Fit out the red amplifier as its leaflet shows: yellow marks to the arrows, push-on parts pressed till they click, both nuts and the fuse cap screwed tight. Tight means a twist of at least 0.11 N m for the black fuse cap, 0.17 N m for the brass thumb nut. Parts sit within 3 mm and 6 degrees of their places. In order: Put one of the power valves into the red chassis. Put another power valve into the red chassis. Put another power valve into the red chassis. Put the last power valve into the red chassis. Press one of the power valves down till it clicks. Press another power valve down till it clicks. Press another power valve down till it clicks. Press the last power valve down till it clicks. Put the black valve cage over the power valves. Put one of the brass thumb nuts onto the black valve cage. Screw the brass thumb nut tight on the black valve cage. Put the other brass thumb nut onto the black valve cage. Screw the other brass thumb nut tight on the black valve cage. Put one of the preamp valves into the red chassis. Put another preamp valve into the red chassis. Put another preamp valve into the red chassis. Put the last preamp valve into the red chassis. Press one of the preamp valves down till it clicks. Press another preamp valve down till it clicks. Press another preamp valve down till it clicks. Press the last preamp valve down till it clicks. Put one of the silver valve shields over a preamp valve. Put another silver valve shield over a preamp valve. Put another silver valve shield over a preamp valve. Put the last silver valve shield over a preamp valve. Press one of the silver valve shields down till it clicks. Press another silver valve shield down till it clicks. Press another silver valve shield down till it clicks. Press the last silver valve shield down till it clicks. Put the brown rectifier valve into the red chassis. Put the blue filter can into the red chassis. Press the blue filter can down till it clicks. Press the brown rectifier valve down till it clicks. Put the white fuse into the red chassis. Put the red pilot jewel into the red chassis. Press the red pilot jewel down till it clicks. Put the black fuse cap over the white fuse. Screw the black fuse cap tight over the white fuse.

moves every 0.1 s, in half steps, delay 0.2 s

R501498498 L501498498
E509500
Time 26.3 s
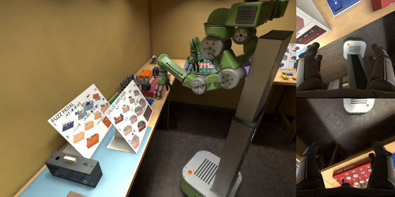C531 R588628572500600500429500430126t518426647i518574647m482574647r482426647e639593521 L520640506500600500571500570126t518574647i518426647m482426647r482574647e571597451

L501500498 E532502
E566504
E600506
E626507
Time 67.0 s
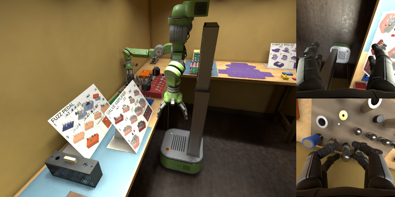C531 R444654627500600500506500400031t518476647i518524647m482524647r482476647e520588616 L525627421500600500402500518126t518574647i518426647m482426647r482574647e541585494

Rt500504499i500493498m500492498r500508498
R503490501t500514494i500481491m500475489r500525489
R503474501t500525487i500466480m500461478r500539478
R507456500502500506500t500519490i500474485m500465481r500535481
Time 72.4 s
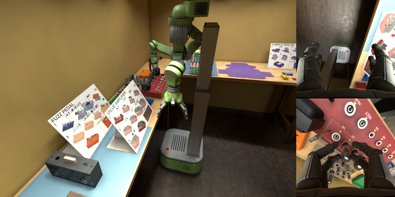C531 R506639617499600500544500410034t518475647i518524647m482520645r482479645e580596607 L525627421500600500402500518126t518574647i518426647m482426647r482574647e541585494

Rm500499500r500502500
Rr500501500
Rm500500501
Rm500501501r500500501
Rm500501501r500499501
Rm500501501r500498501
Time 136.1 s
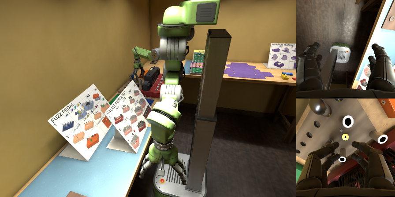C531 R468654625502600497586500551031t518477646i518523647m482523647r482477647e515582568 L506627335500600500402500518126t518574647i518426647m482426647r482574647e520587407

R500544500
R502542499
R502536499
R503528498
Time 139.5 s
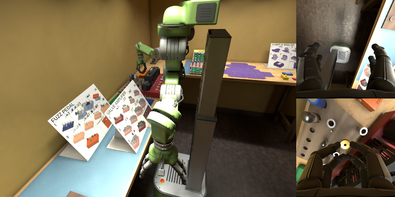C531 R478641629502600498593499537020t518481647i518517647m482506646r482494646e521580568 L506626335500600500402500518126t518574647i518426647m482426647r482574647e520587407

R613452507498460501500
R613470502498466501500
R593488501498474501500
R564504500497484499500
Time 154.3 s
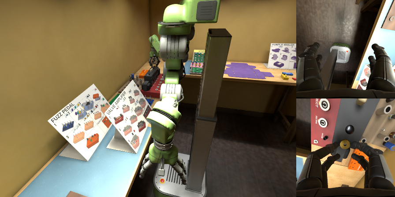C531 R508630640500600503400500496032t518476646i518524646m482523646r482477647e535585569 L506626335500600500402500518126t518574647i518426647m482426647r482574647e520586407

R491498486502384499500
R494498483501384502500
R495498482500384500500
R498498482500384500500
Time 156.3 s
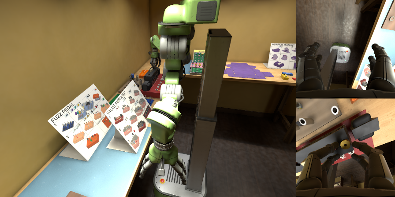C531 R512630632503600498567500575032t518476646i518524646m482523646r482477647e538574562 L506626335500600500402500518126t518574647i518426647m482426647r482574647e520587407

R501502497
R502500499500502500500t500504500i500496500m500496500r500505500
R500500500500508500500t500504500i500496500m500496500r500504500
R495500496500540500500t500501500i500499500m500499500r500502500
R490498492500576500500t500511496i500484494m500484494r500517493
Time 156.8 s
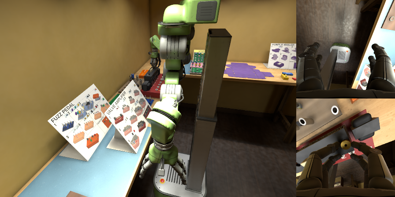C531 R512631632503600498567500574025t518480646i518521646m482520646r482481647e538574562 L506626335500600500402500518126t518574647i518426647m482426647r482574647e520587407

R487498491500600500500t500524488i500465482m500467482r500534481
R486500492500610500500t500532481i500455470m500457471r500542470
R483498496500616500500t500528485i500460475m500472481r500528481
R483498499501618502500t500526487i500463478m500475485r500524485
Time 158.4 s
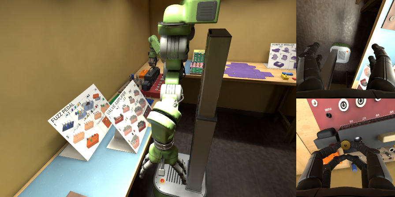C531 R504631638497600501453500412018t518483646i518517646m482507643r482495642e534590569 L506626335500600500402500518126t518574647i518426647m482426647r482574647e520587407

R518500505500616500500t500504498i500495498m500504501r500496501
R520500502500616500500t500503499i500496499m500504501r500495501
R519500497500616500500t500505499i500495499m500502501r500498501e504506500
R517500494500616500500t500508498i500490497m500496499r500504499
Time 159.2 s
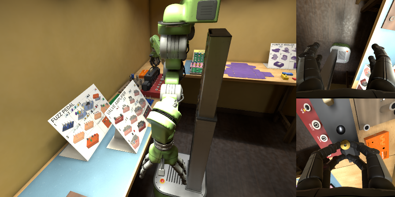C531 R511631639502600503424500565018t518483646i518517646m482507643r482494643e535595570 L506626335500600500402500518126t518574647i518426647m482426647r482574647e520587407

R503498482499616498500t500505499i500493498m500503501r500497501
R500500481500616500500t500504498i500495498m500504501r500496501
R498500482501610502500t500503499i500497499m500505501r500495501
R495500484500596500500t501502499i500498499m500505501
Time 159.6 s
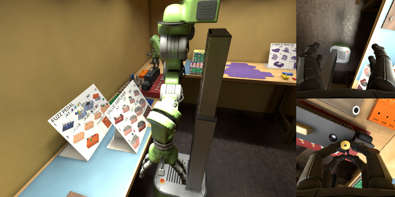C531 R513631636504600500499500600019t518483646i518517646m482508644r482493644e536595568 L506626335500600500402500518126t518574647i518426647m482426647r482574647e520587407

R496500490500558500500t501504498i500495498m500501500r500499500
R500500496500522500500t500508497i500489496m500494498r500506498
Rt500512496i500481493m500487495r500513495
R502498499t500517493i500474489m500481491r500519491
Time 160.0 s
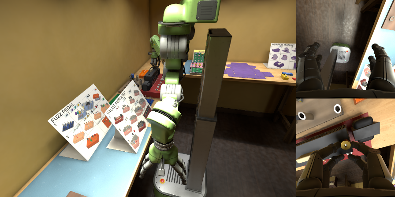C531 R512631633503600498558500582020t518482646i518519646m482513645r482489644e536594566 L506626335500600500402500518126t518574647i518426647m482426647r482574647e520587407

Rt500516493i500476489m500486493r500514493
Rt500511496i500483494m500491496r500509496
Rt500504499i500494498m500497499r500502499
R502498499500494500500t500499500i500501500m500501500r500499500
R505498504500460500500t500499500i500502500m500502500r500498500
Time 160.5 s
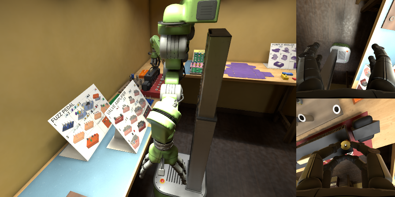C531 R512631633503600498561500579017t518484646i518517646m482506642r482495642e536594566 L506626335500600500402500518126t518574647i518426647m482426647r482574647e520587407

R506500510500424500500t500498500i500502500m500502500r500498500
R507500515500398500500t500498500i500502500m500503500r500497500
R503498517500388500500t500494500i500505500m500508501r500492501
R501498516500384500500t500494500m500511503r500488503
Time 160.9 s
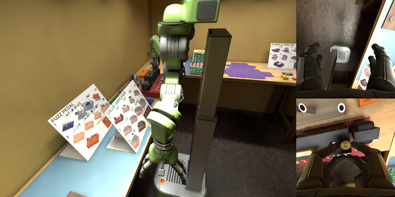C531 R512631634503600499537500593023t518481646i518520646m482509643r482493643e536593567 L506626335500600500402500518126t518574647i518426647m482426647r482574647e520587407

R498498515501384502500t500496500i500503500m500511503r500487503
R495500515501384502500t500499500m500508502
R490498514500384500500t500501500m500505501r500494501
R488498510500384500500m500503501
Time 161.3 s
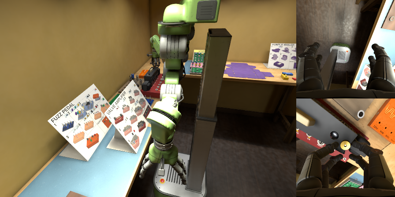C531 R512631638503600501457500590033t518475646i518524646m482518645r482483645e536591568 L506626335500600500402500518126t518574647i518426647m482426647r482574647e520587407

R485498507500384500500
R485498502500384500500
R483498499501384502500m500501500
R482498495501384502500r500499501
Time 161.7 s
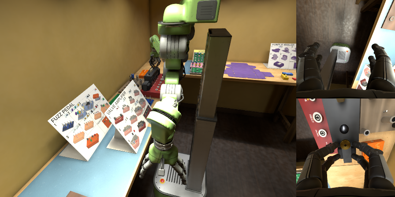C531 R510631640501600503404500527032t518476646i518524646m482523647r482477646e535587569 L506626335500600500402500518126t518574647i518426647m482426647r482574647e520587407

R485498491503384501500
R488498489500384500500
R491498486500384500500
R492498484500384500500
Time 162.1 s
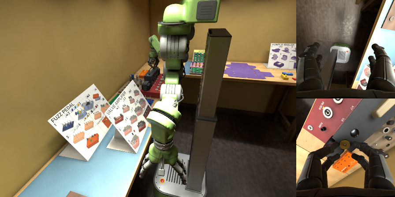C531 R506631639498600503416500446032t518476646i518524646m482524647r482476647e535585568 L506626335500600500402500518126t518574647i518426647m482426647r482574647e520587407

R495500482500384500500
R500498481500384500500
R504498481501384502500
R507498481501384502500
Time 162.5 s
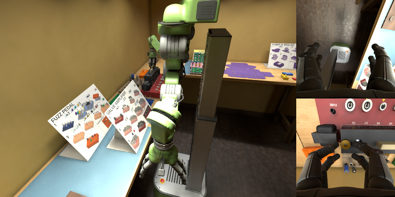C531 R504631636497600500484500401032t518476646i518524646m482524647r482476647e535581566 L506626335500600500402500518126t518574647i518426647m482426647r482574647e520587407

R510500482500384500500
R513498487500384500500
R517498489500384500500
R519498493500384500500
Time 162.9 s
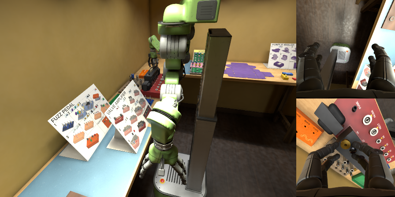C531 R505631633497600498564500423032t518476646i518524646m482524647r482476647e536578563 L506626335500600500402500518126t518574647i518426647m482426647r482574647e520587407

R520500494500384500500e504494495
R519500500500384500500e503504498
R518500503500386500500e504504500
R516498506500390500500e503498501
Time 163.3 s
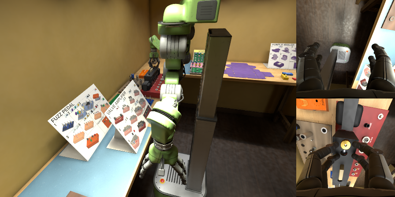C531 R508631631500600496600500496032t518476646i518524646m482524647r482476647e537574562 L506626335500600500402500518126t518574647i518426647m482426647r482574647e520587407

R514498508500402500500
R510498505500440500500
R506498501500478500500
hold
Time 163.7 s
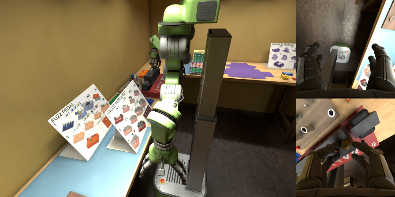C531 R511631632502600497574500568032t518476646i518524646m482524647r482476647e538574562 L506626335500600500402500518126t518574647i518426647m482426647r482574647e520587407

hold
Rt500503500i500498500m500497500r500504500
R501500497t500505500i500495500m500495500r500506500
hold
R499500498500508500500t500505500i500495500m500495500r500505500
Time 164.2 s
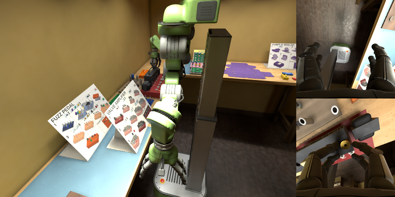C531 R512631632503600497567500575030t518478646i518524646m482523647r482477647e538574562 L506626335500600500402500518126t518574647i518426647m482426647r482574647e520587407

R495500496500540500500t500501500i500498500m500499500r500501499
R493500493500576500500t500509497i500487496m500487496r500514495
R489500493500600500500t500518492i500474488m500475488r500526487
R484498494500612500500t500524488i500466482m500468482r500533482
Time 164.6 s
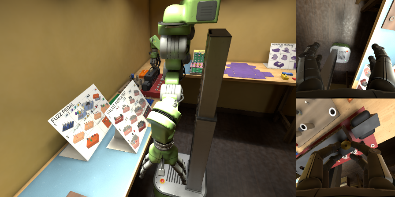C531 R511631632502600497575500566022t518482647i518520647m482518647r482482647e537574562 L506626335500600500402500518126t518574647i518426647m482426647r482574647e520587407

R483498496500616500500t500521490i500470485m500479489r500520489
R484498501500616500500t500518492i500473488m500485493r500515493
R486498504500616500500t500516494i500476490m500488495r500512495
R485498507500616500500t500514494i500478491m500490496r500510496
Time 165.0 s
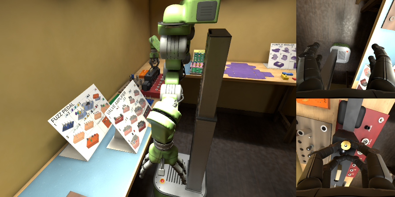C531 R508631631500600496600500495018t518484646i518518646m482506641r482496641e537579563 L506626335500600500402500518126t518574647i518426647m482426647r482574647e520587407

R488498510500616500500t500513495i500481493m500492497r500507497
R491498513500616500500t500510496i500484494m500495498r500504498
R494498513500616500500t500504499i500494498m500504502r500496502
R496498517502618499500t500502500i500496499m500506502r500493503
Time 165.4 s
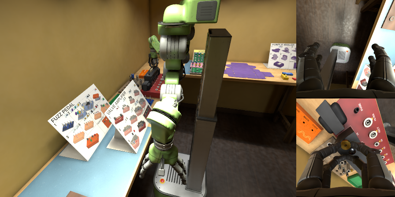C531 R504631633497600497554500416018t518484646i518518646m482507643r482495642e535584565 L506626335500600500402500518126t518574647i518426647m482426647r482574647e520587407

R501498516502616499500
R505498516500616500500
R509500514500616500500
R511500514500616500500
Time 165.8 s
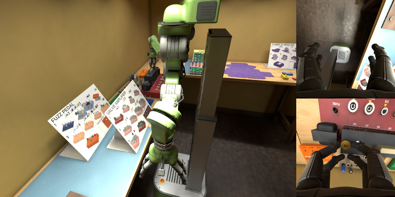C531 R504631637497600501473500404021t518482647i518519646m482512645r482489645e534588567 L506626335500600500402500518126t518574647i518426647m482426647r482574647e520587407

R514500510500618500500t500505498r500501500
R517498508500618500500i500495499m500499500
R517500504500616500500r500502499
R517500501500616500500t500506498i500492497m500497499r500503499
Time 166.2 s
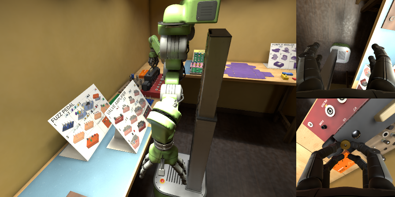C531 R506631639498600503415500447021t518482647i518518646m482513645r482489645e534591570 L506626335500600500402500518126t518574647i518426647m482426647r482574647e520587407

R519500497500616500500t500507498i500492497m500497499
R517500494500616500500
R515500490500616500500t500506498i500493498m500499500
R515500486500618500500t500503499i500497499m500504501r500496501
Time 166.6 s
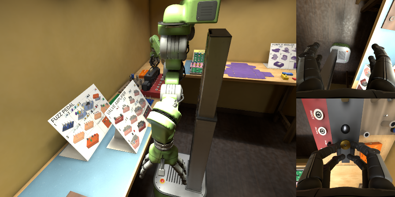C531 R510631640501600503408500538020t518482647i518518646m482510644r482492644e535594570 L506626335500600500402500518126t518574647i518426647m482426647r482574647e520587407

R511500484500616500500i500498499
R508500483500616500500t500502500i500498500m500505502r500495502
R504500481500616500500t500504498i500495498m500500501r500499500
R500500481500616500500t501508497i500489496m500494498r500506497
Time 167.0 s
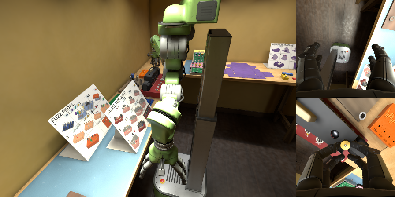C531 R513631637503600501467500595021t518482647i518519646m482513645r482489645e535597569 L506626335500600500402500518126t518574647i518426647m482426647r482574647e520587407

R497500483500610500500i500488496m500492497r500507497
R496498486500596500500i500488496r500507498
R496498490500560500500t500508498i500487496r500504499
Ri500489496
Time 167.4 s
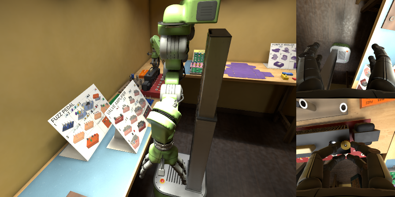C531 R512631633503600498546500589019t519483646i518518646m482508644r482493643e536595567 L506626335500600500402500518126t518574647i518426647m482426647r482574647e520587407

R502498499500504500500t500507498i500490497m500501500r500499500
Rt500505498i500493498m500502501r500497501
Rt500503499i500495499m500502501
Rt500501499i500498499m500500501r500500501
R502500499500492500500t500499500i500500499m500499500r500501500
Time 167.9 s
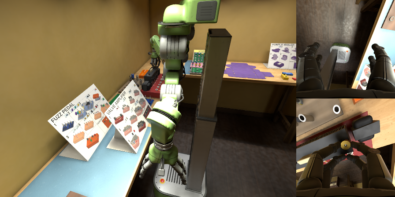C531 R512631633503600498561500579020t518483647i518518647m482509644r482493644e536594566 L506626335500600500402500518126t518574647i518426647m482426647r482574647e520587407

R505500504500458500500i500501500m500500499r500501499
R506498510500420500500t500498500i500502500m500501499r500499499
R507498515500394500500t500497500i500502500m500503499r500497499
R503500517500382500500t500494500i500506500m500509501r500491501
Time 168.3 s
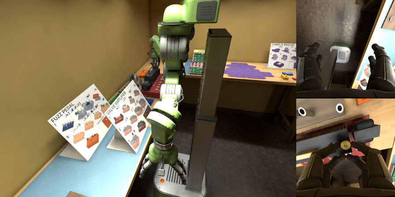C531 R512631633503600498544500590022t519482647i518520646m482509644r482493644e536594567 L506626335500600500402500518126t518574647i518426647m482426647r482574647e520587407

R500500519501378502500m500511502r500487502
R496498517501378502500t500497500i500503500m500511503r500488503
R492498514500378500500i500499500r500491502
R489498512502378499500i500499500m500505501
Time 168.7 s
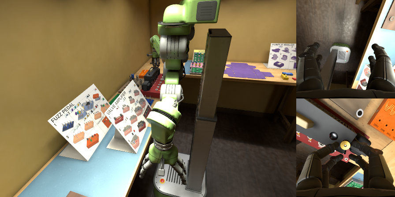C531 R512631637503600501462500592033t519476647i518525647m482517645r482484644e536591568 L506626335500600500402500518126t518574647i518426647m482426647r482574647e520587407

R485500510501380502500r500497501
R483500506501378502500
R482498502500378500500
R483498496502378499500
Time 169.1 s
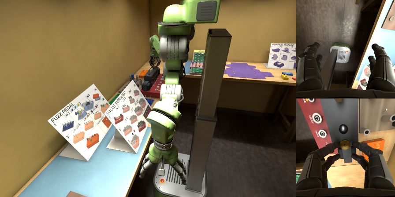C531 R509631640501600503404500529032t519476647i518524646m482523646r482477646e536588568 L506626335500600500402500518126t518574647i518426647m482426647r482574647e520587407

R483498492501380502500
R485500488500380500500
R489498486500378500500
R492498484500378500500
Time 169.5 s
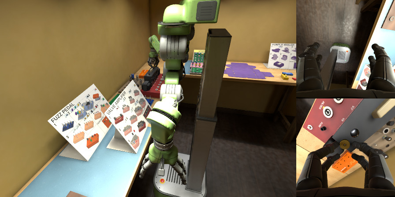C531 R505631639498600503417500444032t519476647i518524646m482524646r482476647e535585568 L505626335500600500402500518126t518574647i518426647m482426647r482574647e520587407

R495498482501378502500
R497498481501378502500
R504500481500380500500
R507498481500378500500
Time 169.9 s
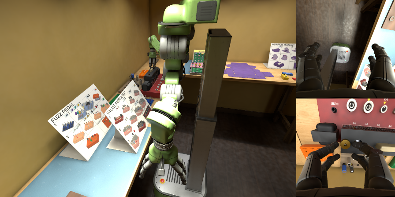C531 R504631636496600500480500402032t519476647i518524646m482524646r482476647e535581566 L505626335500600500402500518126t518574647i518426647m482426647r482574647e520587407

R510498482500378500500
R514498484500380500500
R516500488500386500500
R516500492501400502500
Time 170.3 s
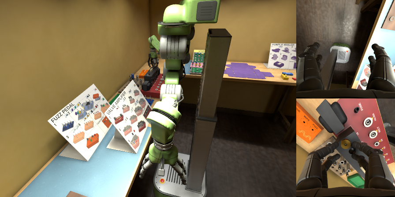C531 R505631632497600497571500429032t519476647i518524646m482524646r482476647e536578564 L506626335500600500402500518126t518574647i518426647m482426647r482574647e520587407

R511500495500438500500
R506498498500476500500
hold
hold
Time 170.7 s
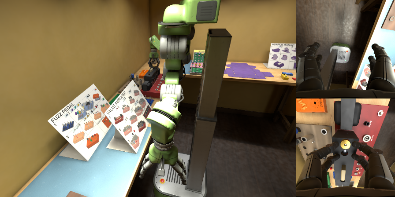C531 R507631631499600496598500479032t519476647i518524646m482524646r482476647e537574562 L506626335500600500402500518126t518574647i518426647m482426647r482574647e520587407

R500500500500500500500
hold
hold
hold
Rt500505500i500495500m500496500r500505500
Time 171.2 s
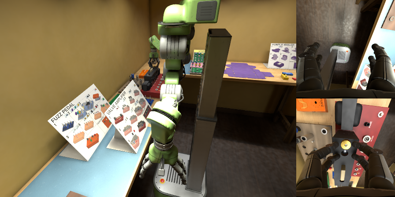C531 R507631631499600496598500481032t519476647i518524646m482524646r482476647e537574562 L506626335500600500402500518126t518574647i518426647m482426647r482574647e520587407

R503498501500502500500
Rt500505500r500505500
R503498501500508500500t500505500i500495500m500496500r500505500
R497500502500538500500i500499500m500496500
R490500504500572500500t500501500
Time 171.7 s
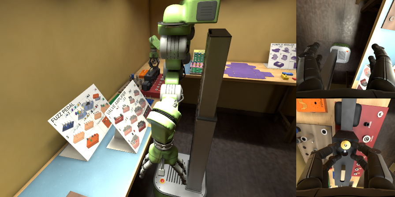C531 R507631631499600496598500480023t519481647i518520647m482520646r482481647e537574562 L506626335500600500402500518126t518574647i518426647m482426647r482574647e520587407

R488500507500596500500t500507497i500489496m500492497r500509496
R489500509500608500500t500520491i500471486m500475488r500527486
R491498513500612500500t500522490i500468484m500473486r500529485
R492498514500612500500t500523489i500467483m500478488r500522487
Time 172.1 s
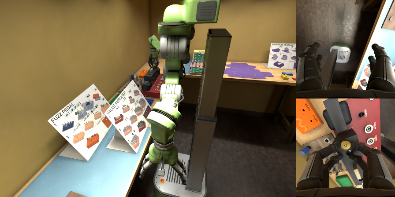C531 R505631632498600497573500432019t518483646i518518646m482514645r482488645e536577563 L506627335500600500402500518126t518574647i518426647m482426647r482574647e520587407

R496498517500612500500t500520490i500470485m500484491r500516491
R501496516500612500500t500518492i500473488m500486494r500513494
R503496517500610500500t500516493i500475489m500489495r500510495
R505498516502612499500t500515494i500476490m500490496r500509496
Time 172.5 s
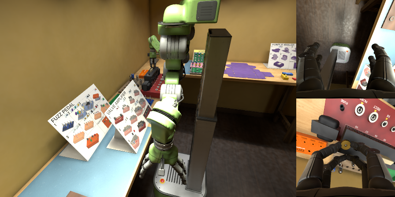C531 R504631636497600499501499400017t518484646i518517646m482507642r482496641e535581566 L506626335500600500402500518126t518574647i518426647m482426647r482574647e520587407

R509496514502612499500t500514494i500477490m500491496r500508496
R512496511500612500500t500513494i500479491m500492496
R514498510500612500500t500513494i500481492m500493497r500506497
R517498508500614500500t501512495i500482493m500495498r500505498
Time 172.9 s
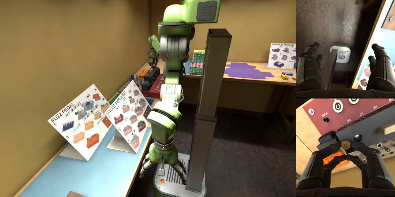C531 R505631639498600502436500423018t518484646i518518646m482507642r482496642e535585568 L506626335500600500402500518126t518574647i518426647m482426647r482574647e520587407

R517496504500614500500
R517498501500612500500t501514494i500479491m500492496r500507496
R518500495500606500500t501515494r500508496
R515498490500592500500i499482493r500507497
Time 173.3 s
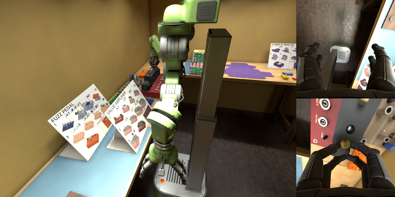C531 R508631640500600503400500494019t518483647i518517646m482507643r482495642e535589569 L506626335500600500402500518126t518574647i518426647m482426647r482574647e520587407

R510498489500558500500i499482493m500493497
R502498492500524500500t501512495i499484494m500495498r500505498
Ri499485494
Rt501510496i499487495m500497499r500503499
